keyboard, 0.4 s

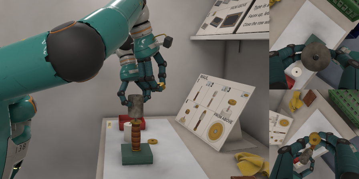R 70 123 690, 33 93 16, -53 32 -78, 21, tips 0 -19 145, 12 18 146, -12 18 146. L 11 226 848, 22 94 -26, -76 0 -65, 47, tips 0 37 134, 12 -26 130, -12 -29 130. Base. Camera 1247, 0 20 98, 100 0 0

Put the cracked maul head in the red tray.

R> x15 L> r58 x15 thumb 0 1 1
